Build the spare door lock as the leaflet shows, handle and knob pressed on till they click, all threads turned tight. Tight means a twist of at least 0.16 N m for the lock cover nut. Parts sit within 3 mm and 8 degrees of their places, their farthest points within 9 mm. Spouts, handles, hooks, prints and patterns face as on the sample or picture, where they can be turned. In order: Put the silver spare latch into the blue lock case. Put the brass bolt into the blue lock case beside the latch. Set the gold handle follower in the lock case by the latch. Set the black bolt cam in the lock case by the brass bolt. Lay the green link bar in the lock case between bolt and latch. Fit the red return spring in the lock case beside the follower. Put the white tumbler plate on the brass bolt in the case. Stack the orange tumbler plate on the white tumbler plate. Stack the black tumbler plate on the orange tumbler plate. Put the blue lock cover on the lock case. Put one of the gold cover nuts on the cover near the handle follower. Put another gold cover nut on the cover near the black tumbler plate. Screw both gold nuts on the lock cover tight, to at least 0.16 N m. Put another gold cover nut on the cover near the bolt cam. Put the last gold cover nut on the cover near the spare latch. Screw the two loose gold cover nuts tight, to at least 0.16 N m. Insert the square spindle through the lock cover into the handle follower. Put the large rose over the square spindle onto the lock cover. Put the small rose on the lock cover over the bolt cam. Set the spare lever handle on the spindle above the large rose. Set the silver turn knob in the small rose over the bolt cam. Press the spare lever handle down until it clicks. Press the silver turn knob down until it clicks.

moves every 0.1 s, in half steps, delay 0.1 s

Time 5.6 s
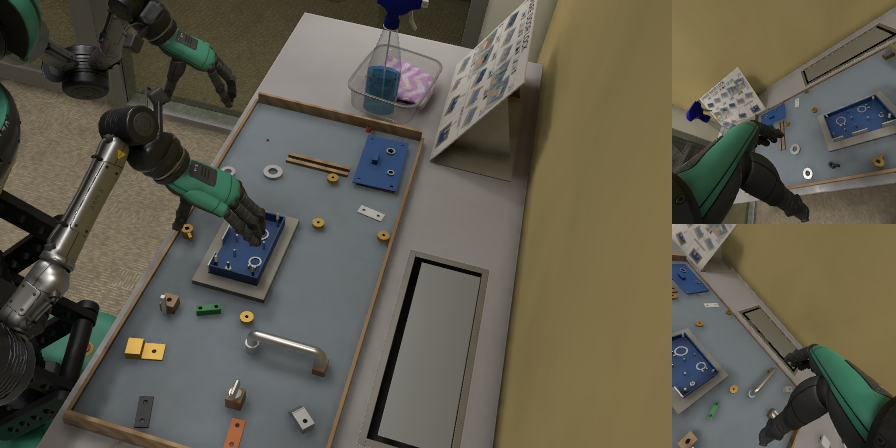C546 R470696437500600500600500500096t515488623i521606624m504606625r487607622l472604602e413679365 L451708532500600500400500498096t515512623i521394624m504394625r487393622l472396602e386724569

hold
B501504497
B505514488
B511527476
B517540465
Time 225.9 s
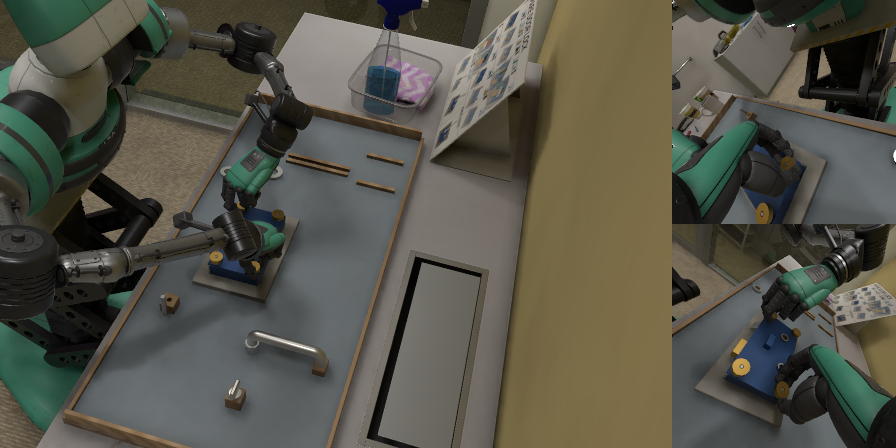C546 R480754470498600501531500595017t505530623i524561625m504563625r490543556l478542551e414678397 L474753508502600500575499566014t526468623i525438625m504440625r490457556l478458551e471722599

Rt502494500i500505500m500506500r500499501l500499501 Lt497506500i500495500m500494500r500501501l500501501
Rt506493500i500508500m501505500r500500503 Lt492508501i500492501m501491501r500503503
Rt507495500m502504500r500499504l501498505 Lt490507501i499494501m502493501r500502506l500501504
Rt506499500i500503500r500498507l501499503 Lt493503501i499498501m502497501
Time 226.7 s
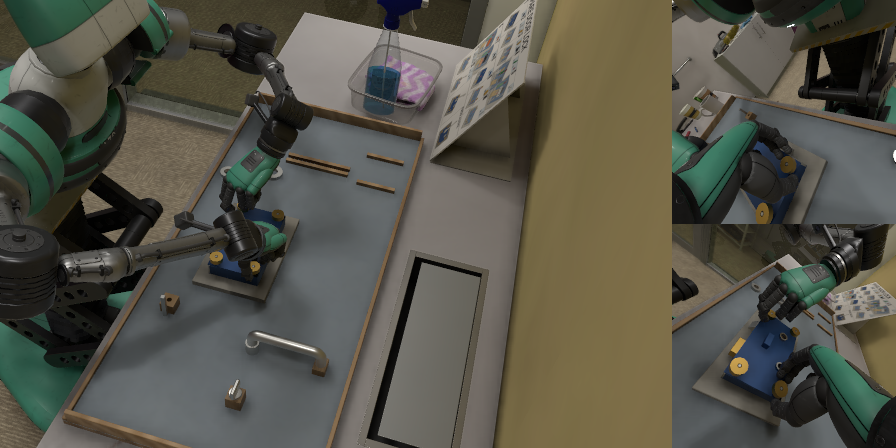C546 R481754470499600501532500595030t514524624i524569626m506569625r490540565l478539559e414678397 L475753508502600500575499566030t516476624i524431625m506431625r490460563l478460557e471722599

Rr500500501 Lt499500500r500500502l501501502
Lr500500502l501500501
Lr500500502l500500501
R500498500 L500498500
R500488500497500499500i500500499e498492501 L500488500e496498495
R500472500e495476504 L500470500e488492491
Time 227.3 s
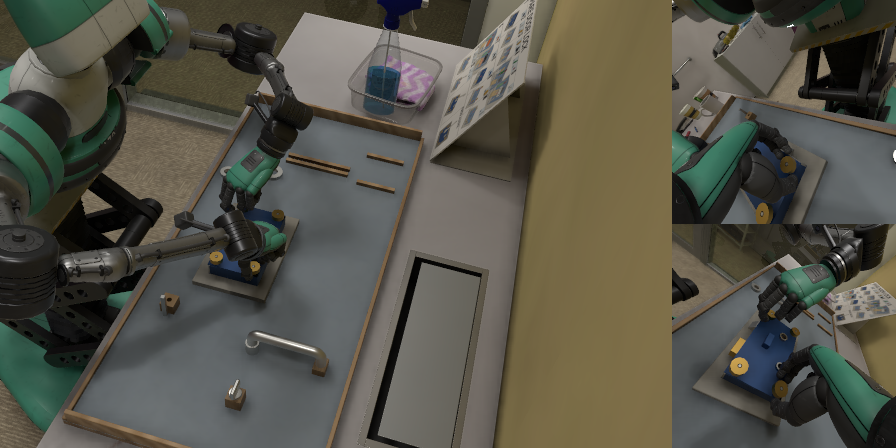C546 R481754470499600501532500595030t514524624i524569626m506569625r490540566l478539560e414678397 L475753508502600500575499566030t515476624i524431625m506431625r490460566l478461560e471722599

R498454501499500498500e490458508 L498454501499502498500e483480487
R496444501i500501500e490450508 L496446501e480472486
R497444499e490450508 L497446499e480468486
R499452498i500500501e493452509 L500452500e481464490
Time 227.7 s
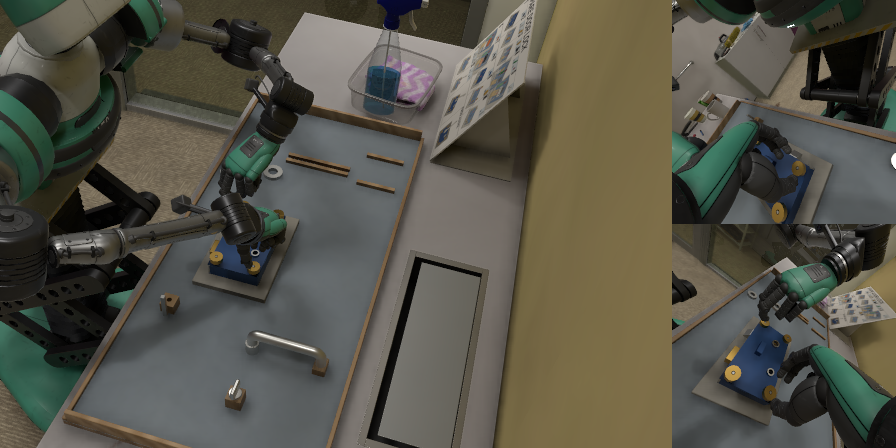C546 R480744470500600500532500595030t514524624i524569625m506569625r490540566l478539560e412670398 L474743508502600499576499565030t515476624i524431625m506431625r490460566l478461560e468719596

R500458500e495456508 L500456500e484464491
R500460500e495460508 L500460500e484466491
R500462500e496460508 L500462500e484466491
R500462500e496460508 L500462500e483468489
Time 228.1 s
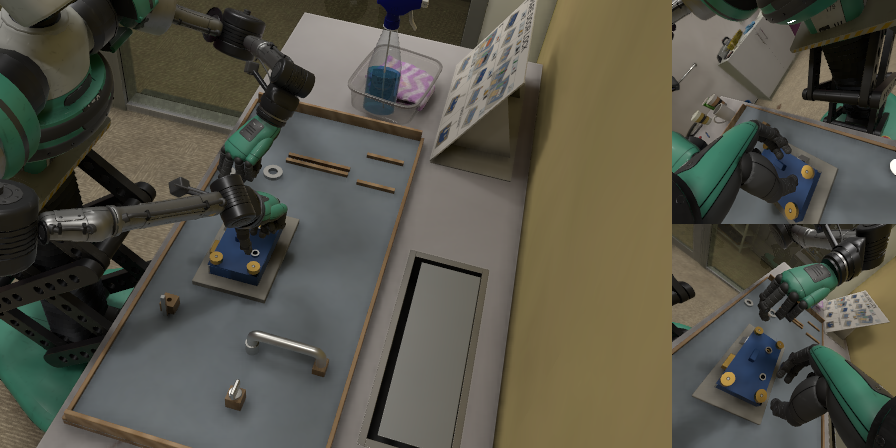C546 R480735470499600500532500595030t514524624i524569626m506569625r490540566l478539560e410661400 L474735508502600499576499565030t515476624i524431625m506431625r490460566l478461560e464711594

R500468500e499464509 L500468500e483470489
R500480500501500502500e501472508 L500480500e481478490
R500496500e501490504 L500496500501500502500e486494492
hold
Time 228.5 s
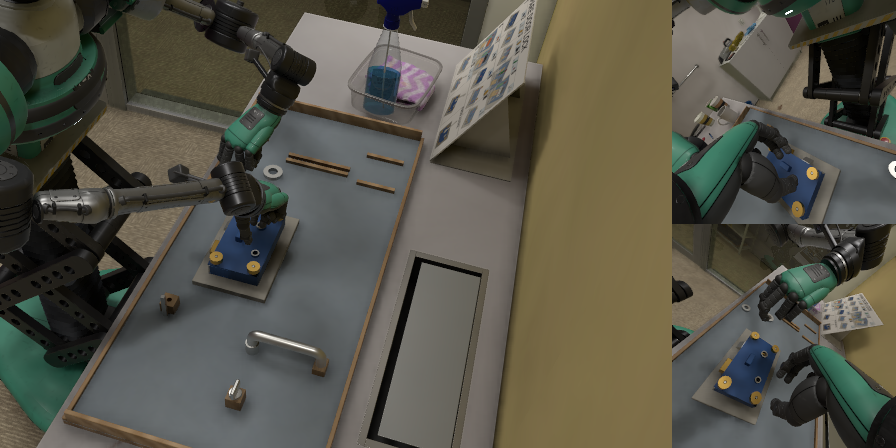C546 R480729470499600500532500595030t514524624i524569626m506569625r490540566l478539560e410653402 L474728508502600500576499565030t515476624i524431625m506431625r490460566l478461560e460705592

hold
hold
hold
R497496499
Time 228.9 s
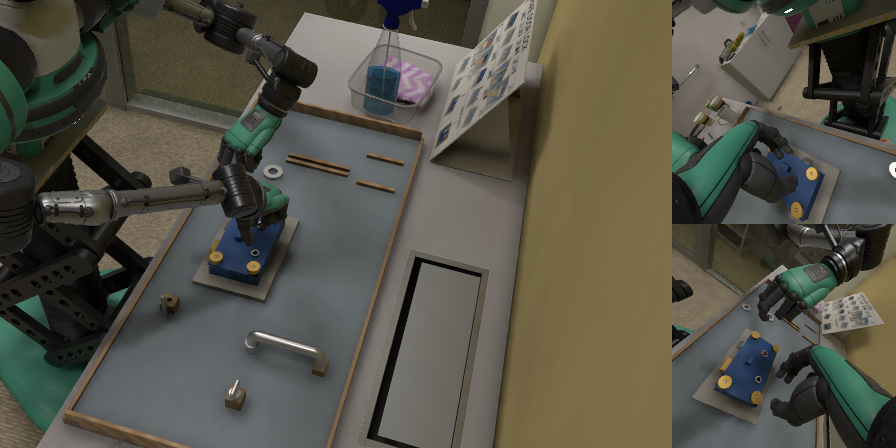C546 R481730470499600501532500595030t514524624i524569626m506569625r490540566l478539560e410654402 L475729508501600500576499565030t515476624i524431625m506431625r490460566l478461560e460705592

R496496489497500499500
R493496469494502500500
R488496445490504502500
R479494420488506502500e460484483
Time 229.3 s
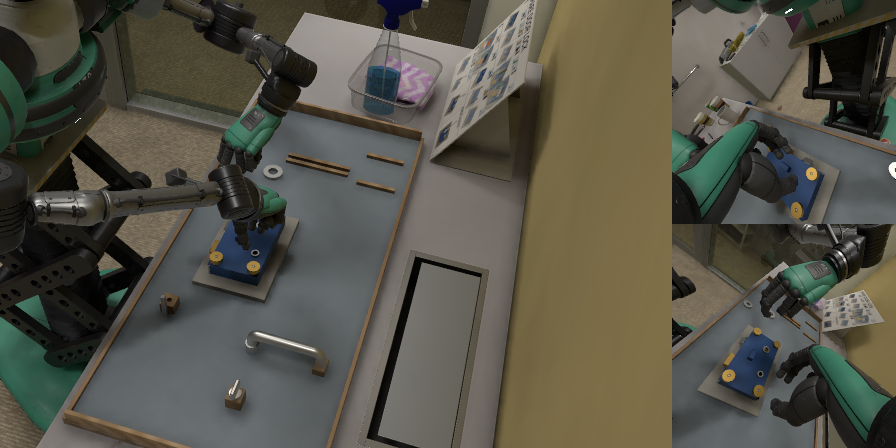C546 R480729466499600497533503595030t514524624i524569626m506569625r490540566l478539560e409653401 L475729508501600500576499565030t515476624i524431625m506431625r490460566l478461560e460705592

R468490401485508506500e445478478
R456488386483510506500e431482474
R441488379484510508500e420486474
R427490378486512509500e409498474 L500498500
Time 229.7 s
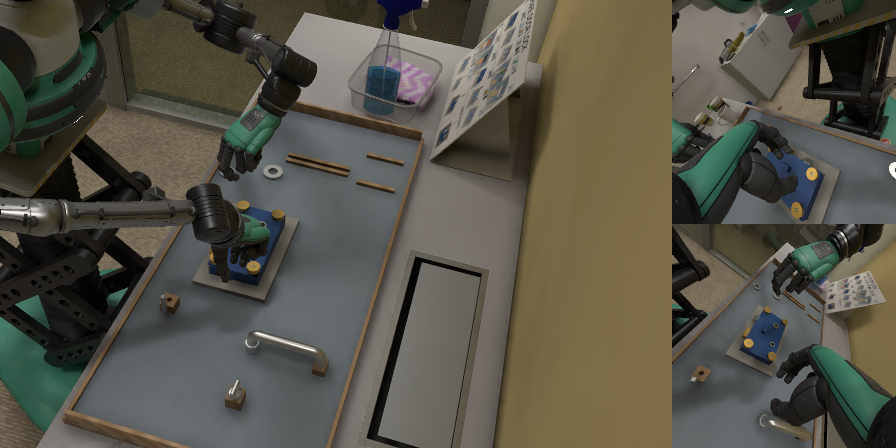C546 R472728444495599487538514591030t514524624i524569626m506569625r490540566l478539560e397649396 L474729508501600500576499565030t515476624i524431625m506431625r490460566l478461560e460705592

R416492386490512512500e402506476
R404500401495510515500e399526480
R398508425501506515500e401544485
R403516450505504513500e408554493
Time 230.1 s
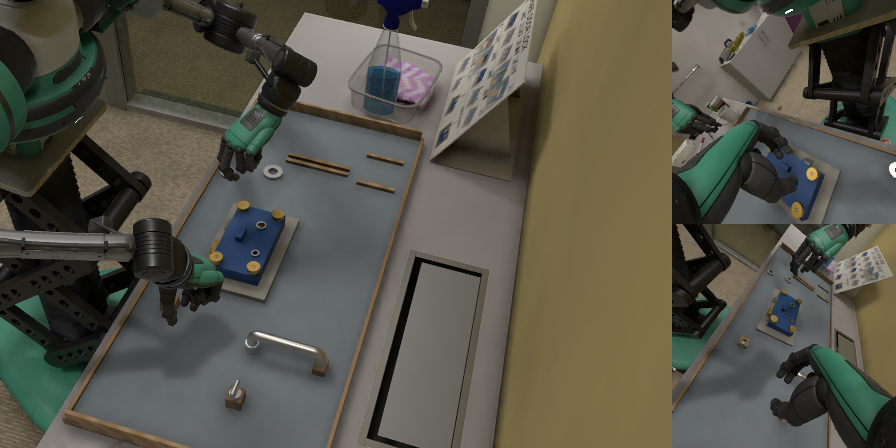C546 R457726423488598482543522587030t514524624i524569626m506569625r490540566l478539560e377652391 L475728508501600500576499565030t515476624i524431625m506431625r490460566l478461560e460705592

R418522475508500510500e423566499
R439526497510496505500e437578504
R458530518511492500500e454586508 Le500500500
R473530537512486498500e470590511
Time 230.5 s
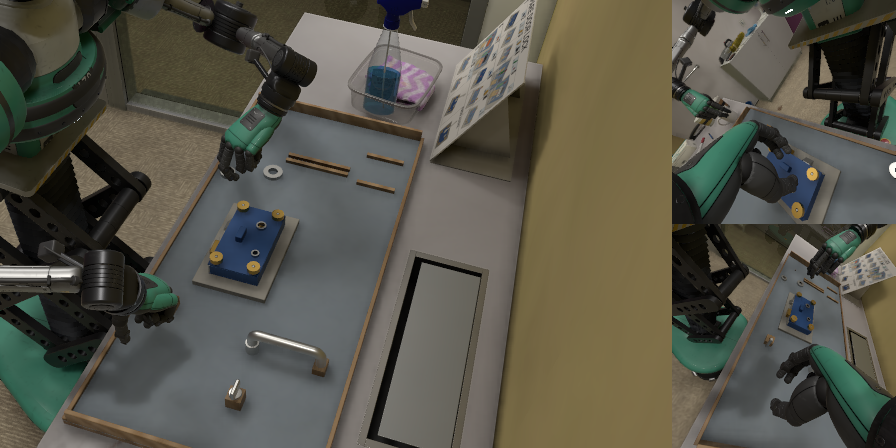C546 R439731416483598488543518589030t514524624i524569626m506569625r490540566l478539560e359666390 L474728508501600500576499565030t515476624i524431625m506431625r490460566l478461560e460705592

R489524557515480494500e490592514
R499522566513478495500e506590517
R508514574512474491500e522586520
R515506575509472490500e531578521
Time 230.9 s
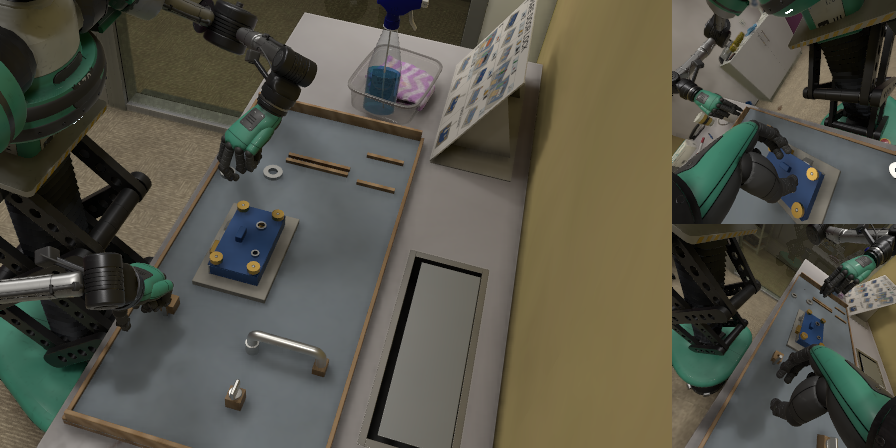C546 R437737427487599495531508595030t514524624i524569626m506569625r490540566l478539560e356685393 L474728508501600500576499565030t515476624i524431625m506431625r490460566l478461560e460705592

R519500574509474490500e537568520
R520496567507476491500e542556521
R518494560505478490500e538544518
R514490550501480491500e533532515
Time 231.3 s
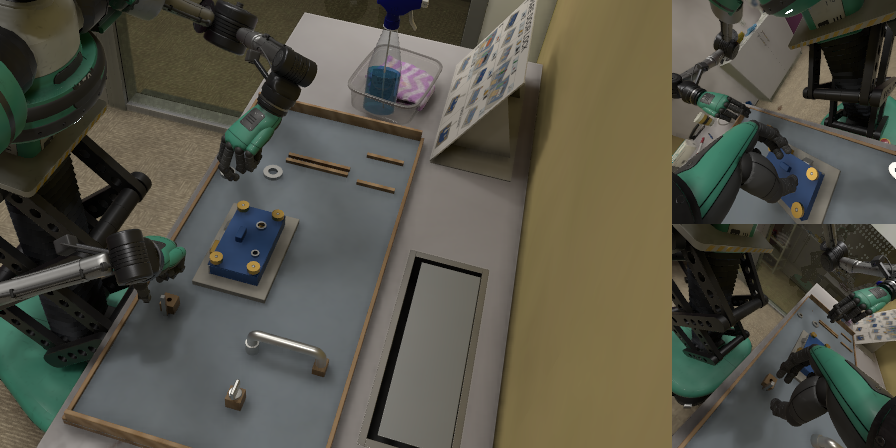C546 R441737442495600499513501599030t514524624i524569626m506569625r490540566l478539560e364700397 L475728508501600500576499565030t515476624i524431625m506431625r490460566l478461560e460705591

R509492537502486493500
R506494523501490496500
R502498510
hold
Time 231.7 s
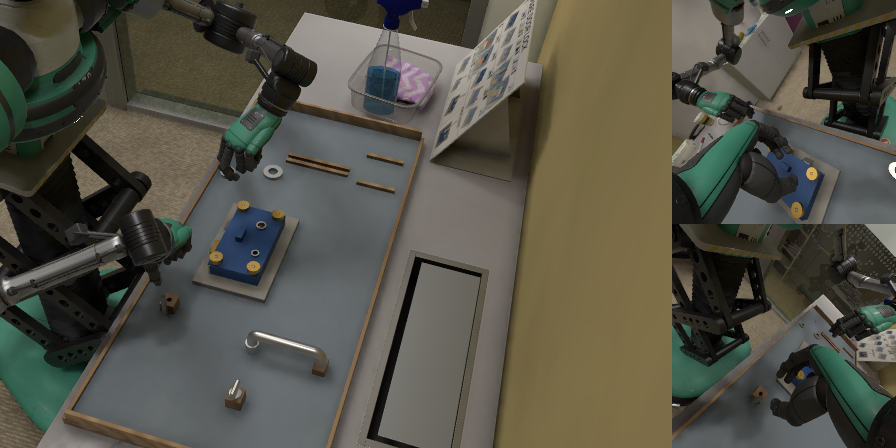C546 R443736449499600499503501600030t514524624i524569626m506569625r490540566l478539560e369705400 L475728508501600500576499565030t515476624i524431625m506431625r490460566l478461560e460705592

hold
R500500500
Rt501498500i500503500m500499500
Rt500490502i498512502m499491494
Rt500477501i496525501m499481477
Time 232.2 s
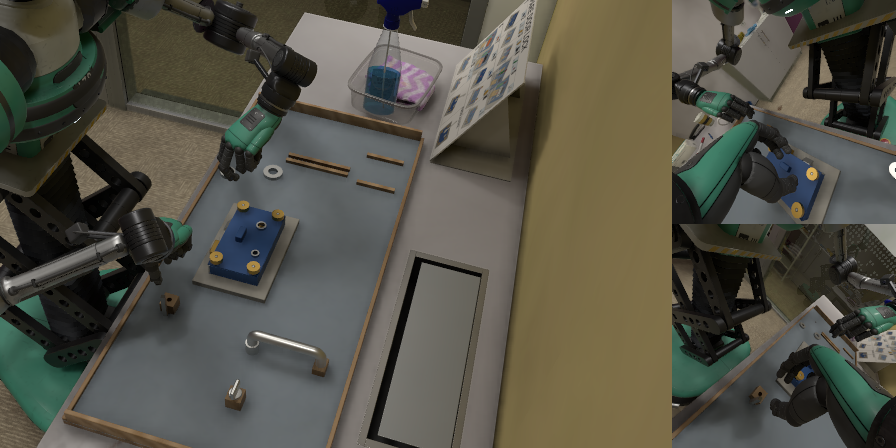C546 R443736449499600499503501600031t515523625i524571626m506568625r490540566l478539560e370705400 L475728508501600500576499565030t515476624i524431625m506431625r490460566l478461560e460705592

Rt500470499i495530498m500477460
Rt500474497i494523496m500486460
Ri497512497m501495479
Ri497504498m501498492
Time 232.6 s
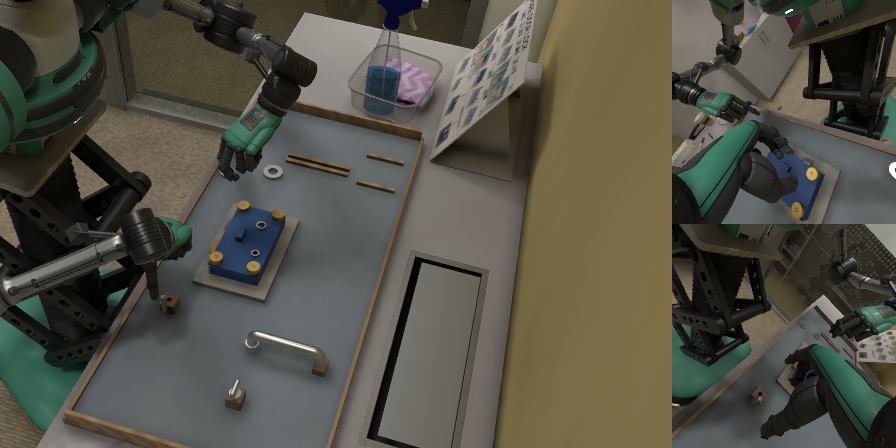C546 R443736449499600499503501600064t515494625i518602625m505544585r490540566l478539560e370705400 L475728508501600500576499565030t515476624i524431625m506431625r490460566l478461560e460705592

Rm500500496
Ri499499500
R500502500500502500500t500505501i499496501 L501500504500492500500
R499508498500504500500t501511501i500492500 L508504510500482500500
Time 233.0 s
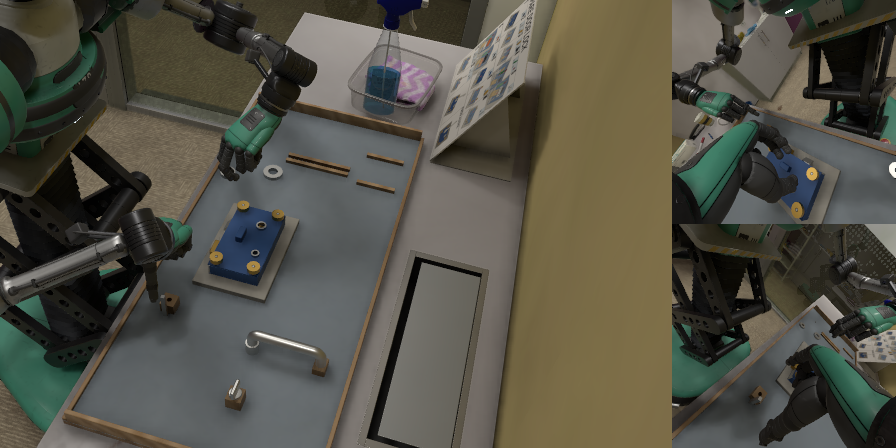C546 R443736449499600499503501600069t515488623i515601625m506544575r490540566l478539560e370705400 L475728508501600500576499566030t515476624i524431625m506431625r490460566l478461560e460705592

R499512498500506500500t501515501i500490500 L516508522502466499500
R499512498500506500500t500513500i500492499 L522512532502448499500
R499510498500506500500t500512500i500491499 L530512540500436500500
R499510498500506500500t500513500i500489500 L531514544500432500500
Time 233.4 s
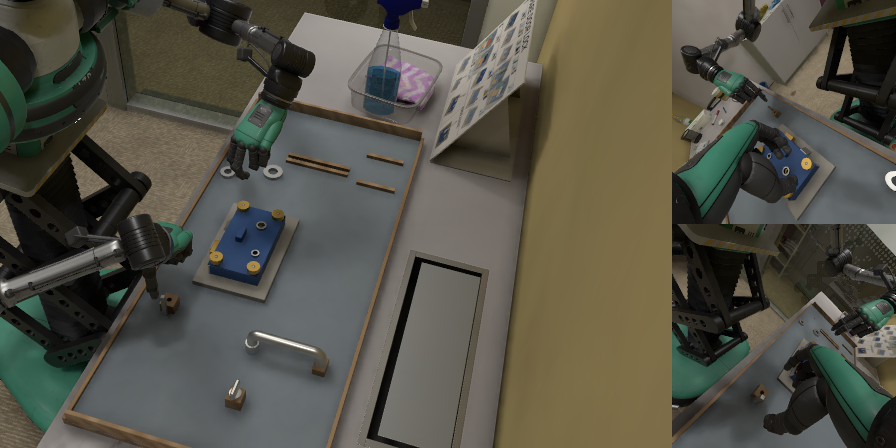C546 R443738448499600500507500600047t515505624i515589625m506544575r490540566l478539560e368705400 L478730513501600501553499585030t515476624i524431625m506431625r490460566l478461560e456705599

R501514497499508498500t500513500i500488500 L533516543500430500500
R501518497499508498500t500504500i500495500m500500499 L532516541500428500500
R501518497500508500500t501515498i502484498m500500497r500500498l501501498 L532514541500428500500
R499518496500508500500t500501500i500496500m501500500r500500499l501500500 L533514543500430500500
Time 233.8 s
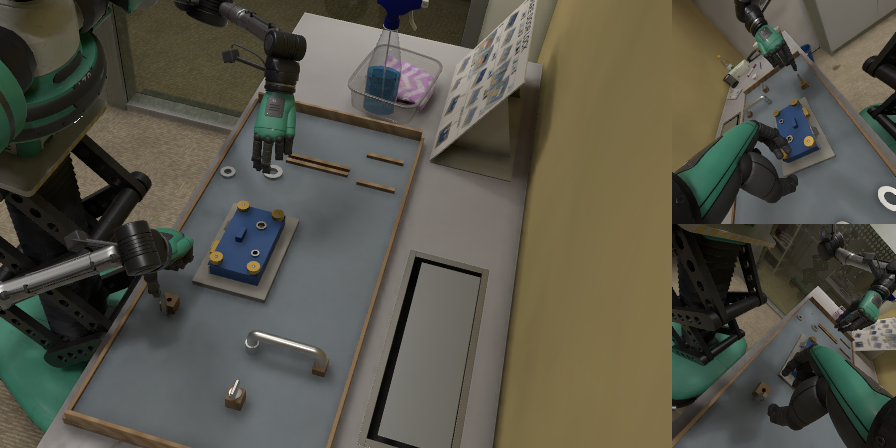C546 R443741448500600500512500599029t515517624i515577625m506544574r490540566l478539559e366705400 L486734522500600501504499600030t515476624i524431625m506431625r490460566l478461560e447703613

R499518496500510500500t499501500m500500501r500500501 L533516543500432500500
R499518498500510500500t499497501r500500501l500500501 L530518542500432500500
R501514497 L528518535502438499500
R499510498500504500500 L524520530502448499500
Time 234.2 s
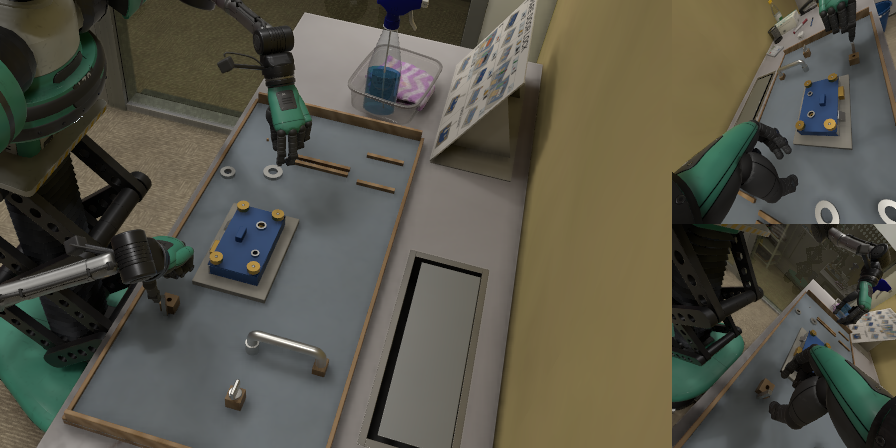C546 R443745448499600500519500598024t515520624i515573625m506544574r490540566l479539559e364705401 L492737531500600501456499590030t515476624i524431625m506431625r490460566l478461560e439699623

R502506499 L516522522500464500500
R500506500 L509522512500480500500
R500506500 L504514505500492500500
R500506500500502500500
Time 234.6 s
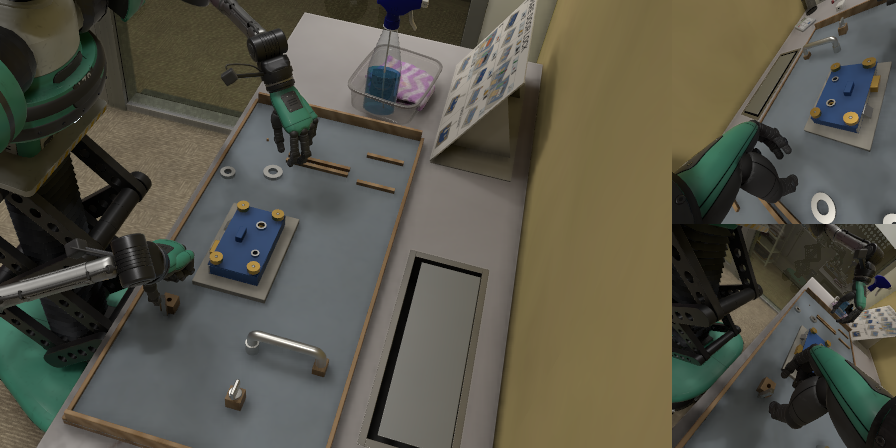C546 R443747447499600500520500598024t515520625i515574625m506544574r490540566l479539559e363706401 L495741535499600501437499578030t515476624i524431625m506431625r490460566l478461560e436698626

R500504500
L498500501
hold
hold
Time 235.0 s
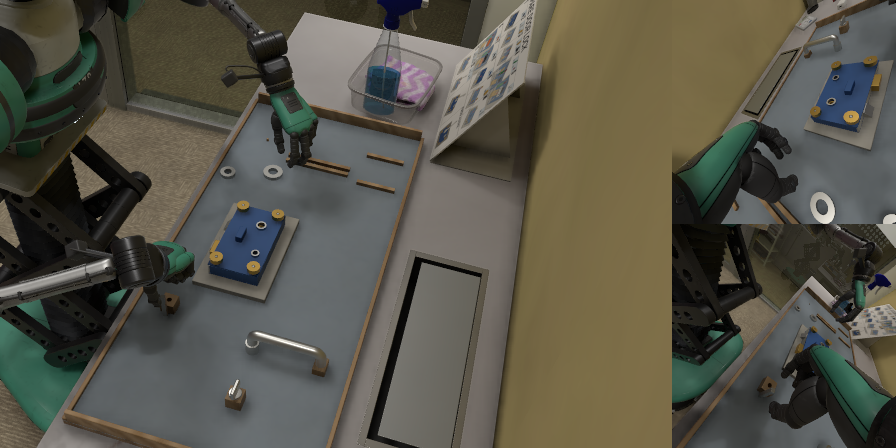C546 R443747447499600500521500598024t515520625i515574625m506544574r490540566l479539559e363706401 L495742535499600501437499578030t515476624i524431625m506431625r490460566l478461560e436698626

R500500500500498500500t500502500
R498506501499492498500t500507500i499496500
R498512501499486498500
R497522499498486501500t500506500i500495500
R497526499498488501500t500505500i500495500
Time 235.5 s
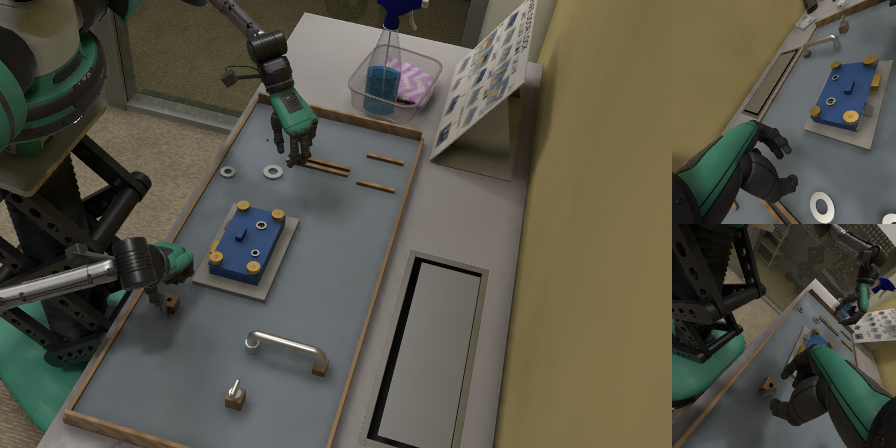C546 R443749447500600500516500599017t515525625i515571625m506544574r490540566l479539559e363706401 L495742535499600501437499578030t515476624i524431625m506431625r490460566l478461560e436698626

R498524501t500505500i500495500
R498518501t500505500i500495500
R498510501t500505500i500494500
Rt500505500i500494500
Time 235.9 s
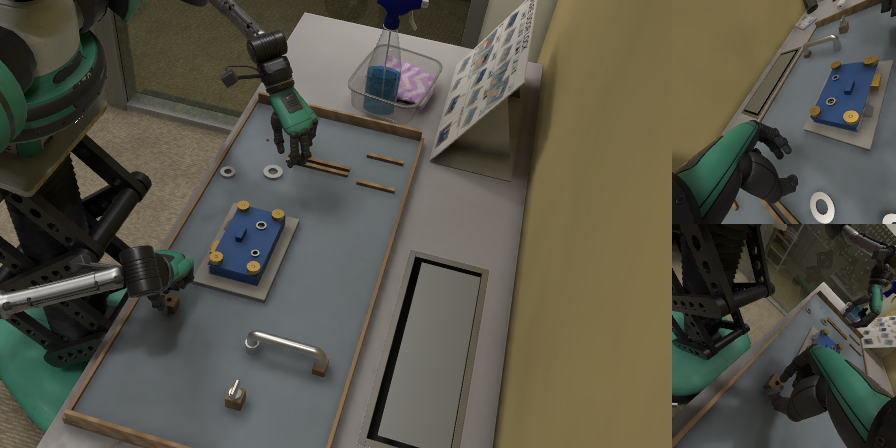C546 R443754447500600499511501599008t515531625i515566626m506544574r490540566l479539559e364708402 L495742535499600501437499578030t515476624i524431625m506431625r490460566l478461560e436698626

Rt500505500i501494500
Rt500505500i501494500
Rt500505500i501494500
hold
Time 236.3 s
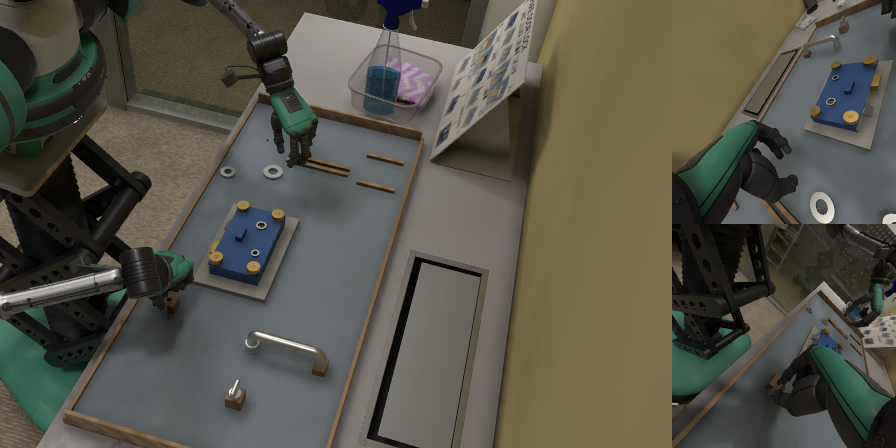C546 R443754447500600499511501599000t515537625i516559626m506544574r490540566l479539559e364708402 L495742535499600501437499578030t515476624i524431625m506431625r490460566l478461560e436698626

Rt501506498i501494498m500500499r500500499
Rt501511495i502489495m500500497r500500497l500500498
Rt501515494i502485494l501500497
Ri502486494m500500497r500500497
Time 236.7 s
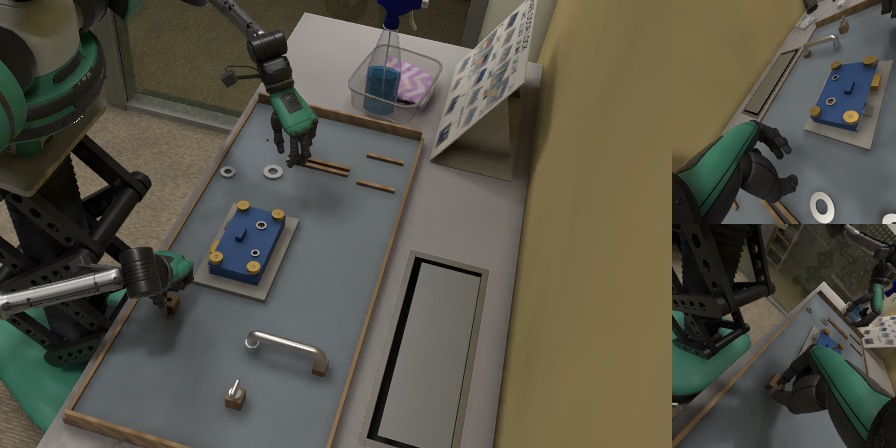C546 R443754447500600499511501599000t515538625i516557626m506544573r490540565l479539559e364708402 L495742535499600501437499578030t515476624i524431625m506431625r490460566l478461560e436698626

Rt502515495m500500497r500500497l501501497
Rm500500497r500500497
R500496500m500500497r500500497l500500498
R500484500m500500497r500500497l500500498
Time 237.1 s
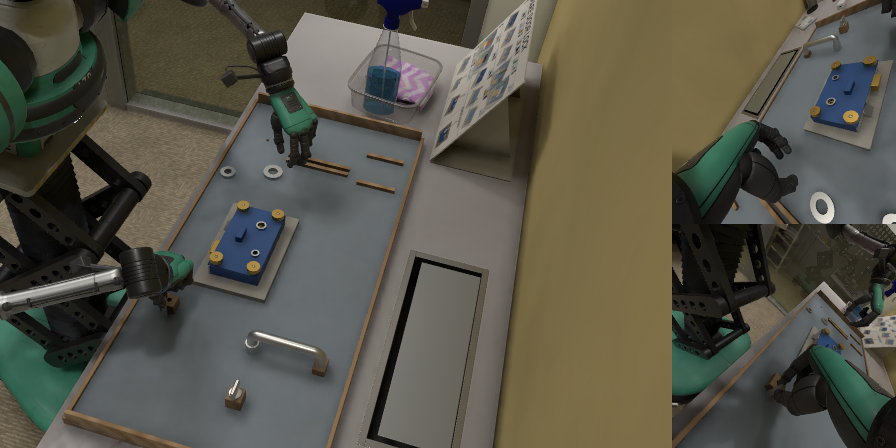C546 R443754447500600499511501599000t515539624i516556625m506544569r490540561l479540555e364708402 L495742535499600501437499578030t515476624i524431625m506431625r490460566l478461560e436698626

R503468501
R507450506m500500497r500501498l500501498
R514438516
R533442539500504500500m500500497r500501498l500501498
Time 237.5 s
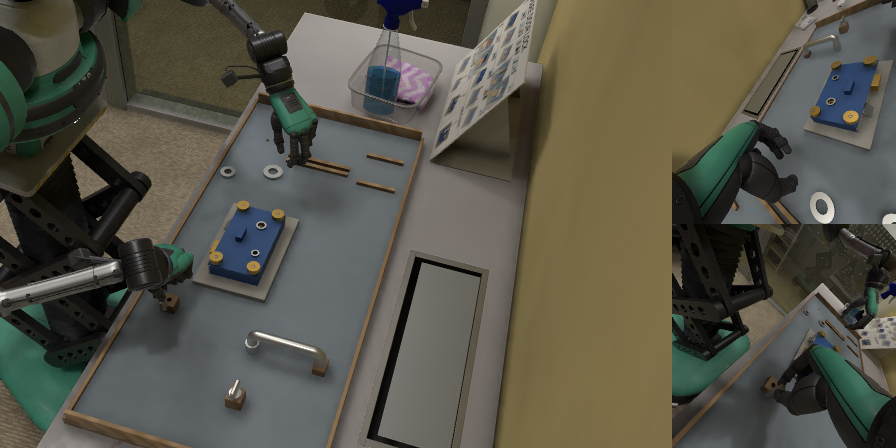C546 R443748448500600499511501599000t515539624i516556625m506544566r490540558l479540553e365707401 L495742535499600501437499578030t515476624i524431625m506431625r490460566l478461560e436698626

R551454564500506500500
R562468577500508500500
R566480580500508500500m500501499r499502499l500501500
R562488577500508500500
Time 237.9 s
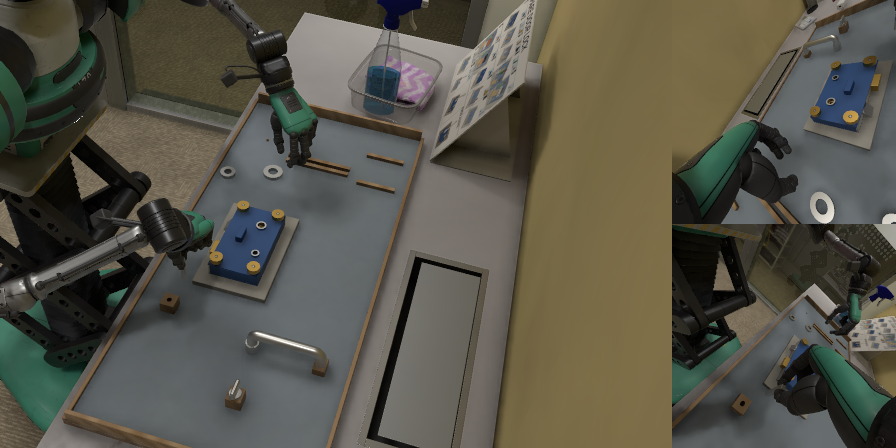C546 R453738459500600498515502599000t515539624i516556625m506544564r491541556l478541551e379712405 L495742535499600501437499578030t515476624i524431625m506431625r490460566l478461560e436698626

R559492574500506500500
R561496573499506498500
R562498577499508498500
R563500579499508498500
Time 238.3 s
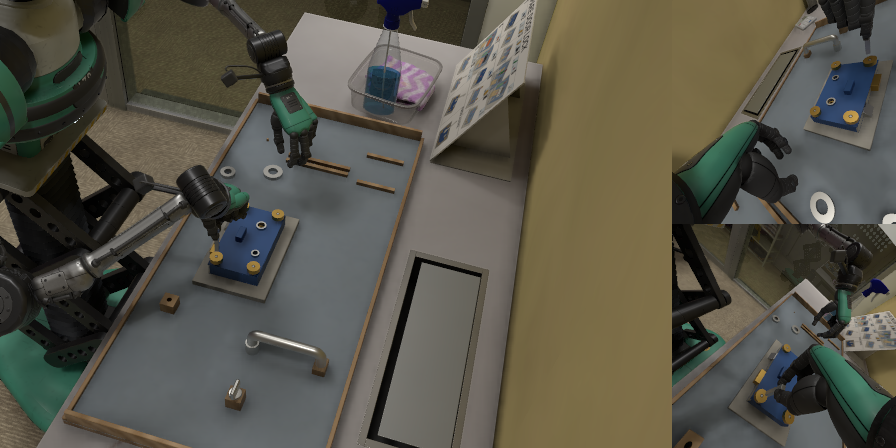C546 R466737474499600498519502598000t515539624i516556625m506545563r490543556l478542551e397717415 L495742535499600501437499578030t515476624i524431625m506431625r490460566l478461560e436698626

R562502577499508498500
R554506565501506497500
R543508553501506497500
R529514532
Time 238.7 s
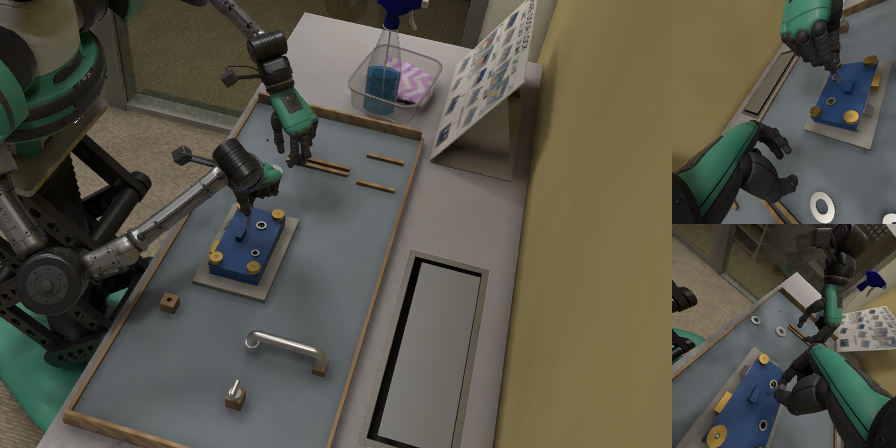C546 R479737490499600498525502597000t515539624i516556625m506545563r490543556l478542551e410717426 L495742535499600501437499578030t515476624i524431625m506431625r490460566l478461560e436698626

R515520518
R505522507
R501520502
hold
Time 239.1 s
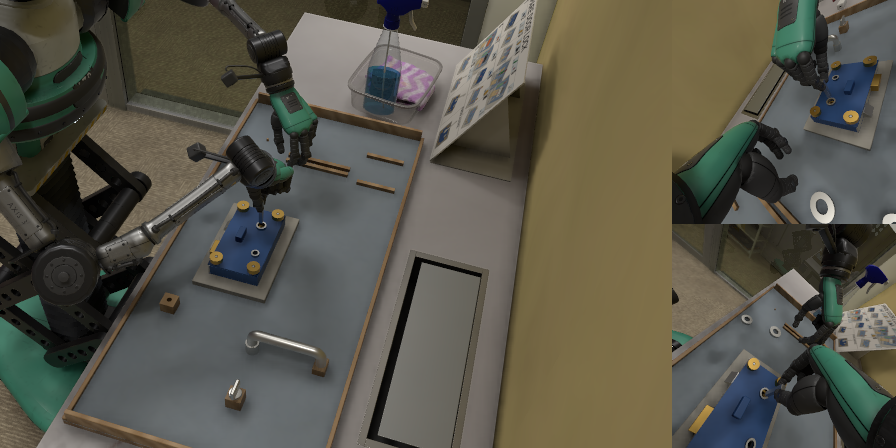C546 R483741495500600498526502596000t515539624i516556625m506545563r490543556l478542551e413718430 L495742535499600501437499578030t515476624i524431625m506431625r490460566l478461560e436698626

R500504500500502500500
hold
hold
R500500500506504498500
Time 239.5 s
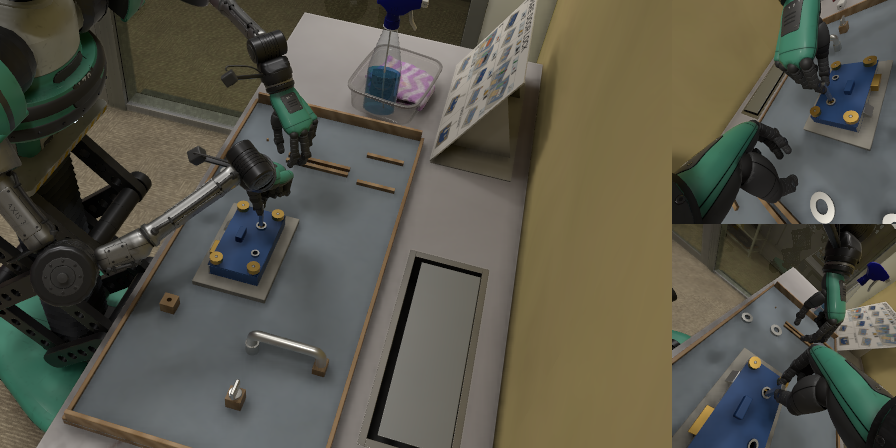C546 R483743495500600498527502596000t515539624i516556625m506545563r490543556l478542551e413718430 L495742535499600501437499578030t515476624i524431625m506431625r490460566l478461560e436698626

R499502498512508498500
R497506499
R499508498
R500510500500502500500
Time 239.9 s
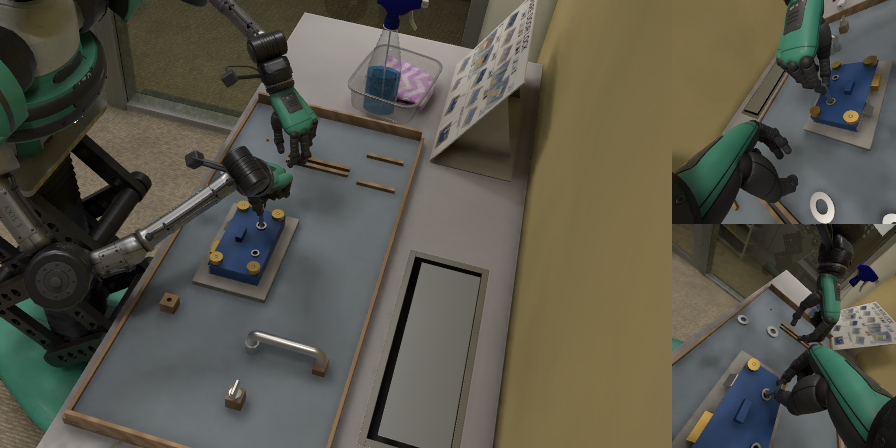C546 R483743495501600503531497595000t515539624i516556625m506545563r490543556l478542551e410720430 L495742535499600501437499578030t515476624i524431625m506431625r490460566l478461560e436698626

R500510500
R500508500
R500506500
R500504500
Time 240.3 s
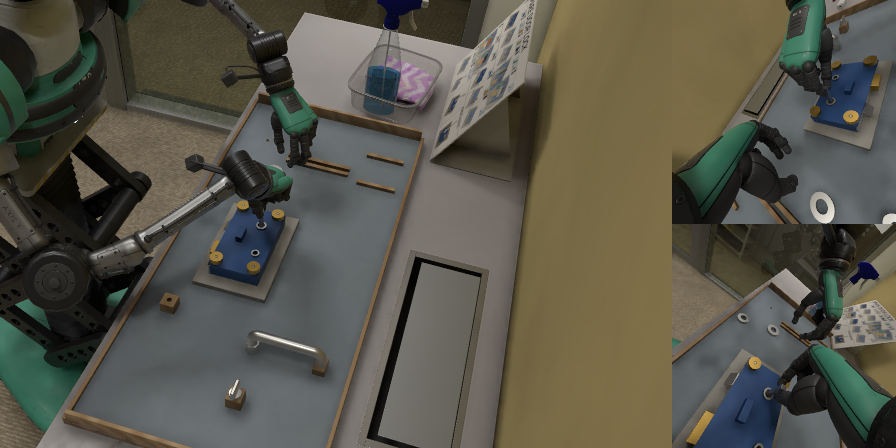C546 R483745495501600503531497595000t515539624i516556625m506545563r490543556l478542551e409720430 L495742535499600501437499578030t515476624i524431625m506431625r490460566l478461560e436698626

R500504500
R500506500
R498506501
R498504501
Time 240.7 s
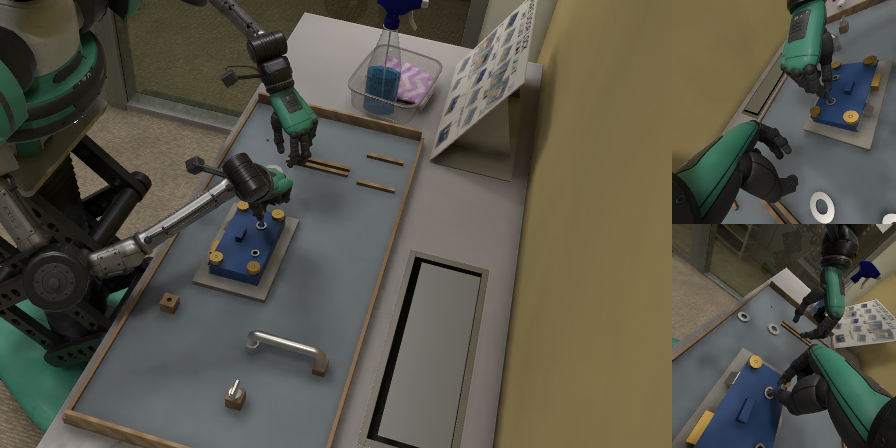C546 R483747495501600503531497595000t515539624i516556625m506545563r490543556l478542551e409721430 L495742535499600501437499578030t515476624i524431625m506431625r490460566l478461560e436698626

hold
hold
hold
R500506500
R500514500
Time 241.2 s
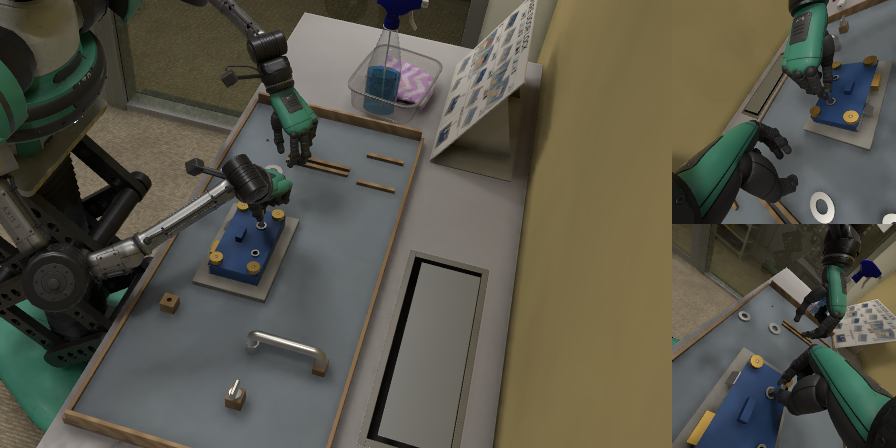C546 R483747495501600503531497595000t515539624i516556625m506545563r490543556l478542551e409721430 L495742535499600501437499578030t515476624i524431625m506431625r490460566l478461560e436698626

R500518500
R500516500
hold
hold
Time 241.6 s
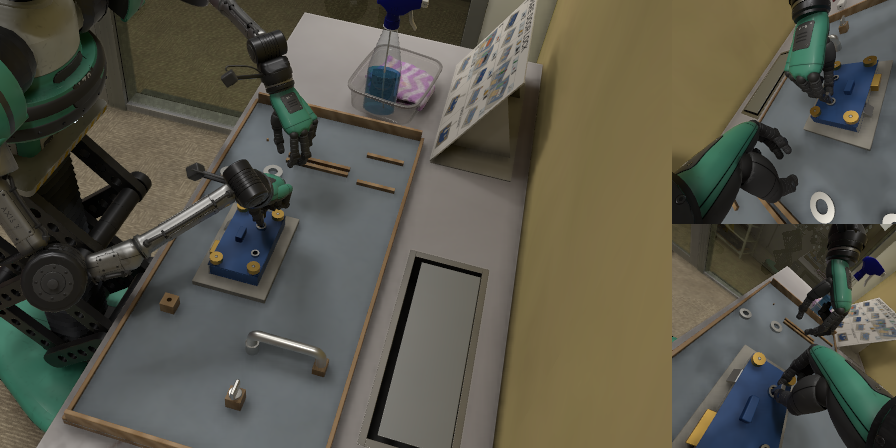C546 R483750495501600503531497595000t515539624i516556625m506545563r490543556l478542551e408722430 L495742535499600501437499578030t515476624i524431625m506431625r490460566l478461560e436698626

hold
Rt502507498i501493498
Rt501500500i500499500
Rt500499500i500501500
